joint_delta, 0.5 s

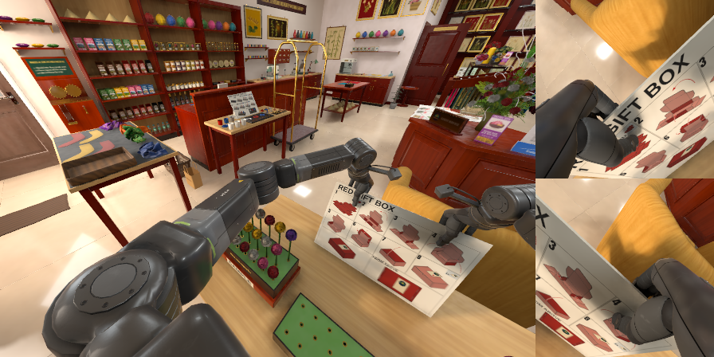R joints 80 16 -71 57 63 -75 29, 639 -97 1046, -21 0 -98, 96 17 -20, 3, tips 16 37 124, 17 55 125, 3 53 125, -13 51 122, -27 50 109. L joints 80 22 -70 59 65 -75 25, 639 145 1046, -21 0 -98, -96 17 21, 3, tips 17 -35 124, 21 -53 127, 4 -53 123, -12 -50 121, -27 -52 109. Torso joints 390. Base. Head 42 35. Camera 61 59 1499, 60 55 -58, 67 -74 0

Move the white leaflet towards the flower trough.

R500500500500500500500536t500485500i503521500m501520499r500522500l499525500 L500500500501500500500535t498515500i500480498m500480502r500477501l500477500 B500500500
